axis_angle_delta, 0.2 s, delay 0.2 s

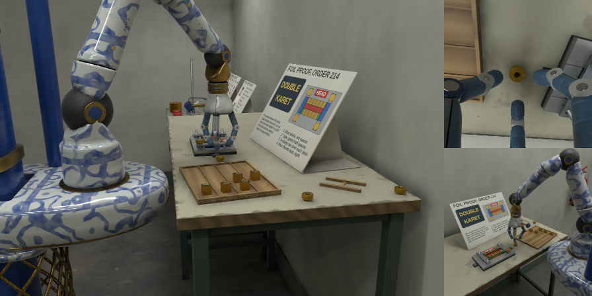R 385 216 58, 0 0 -100, 29 96 0, 42, tips 0 -29 146, 25 14 146, -26 14 147. Base. Camera 236 -938 359, 13 96 -26, 99 -14 -2

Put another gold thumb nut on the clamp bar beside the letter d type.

position: 0.0 -0.1 -1.7; rotation: 0.10 0.05 0.99 2.2; gripper: 4.2; thumb: 0.0 0.0 0.0; index: -0.1 0.0 0.0; middle: 0.0 0.0 0.0
base: 0.0 0.0 0.0
